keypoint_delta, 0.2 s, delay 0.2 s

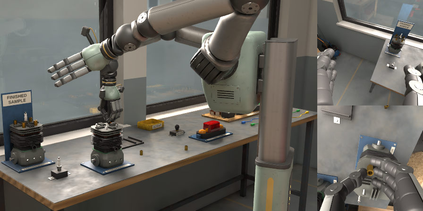R -207 460 1802, -1 100 0, 87 1 -49, 9, tips 0 -14 145, 23 9 145, 0 13 147, -23 9 145. L -263 192 1304, -78 50 38, 44 0 90, 126, tips 0 76 145, 23 -74 147, 0 -74 147, -23 -74 147. Base. Camera 661, 0 22 98, 100 -1 0

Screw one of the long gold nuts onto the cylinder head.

R500499500520501504478501494t500507498i500499500m500492497r500500500 L500500500501500499501500499 B500500500
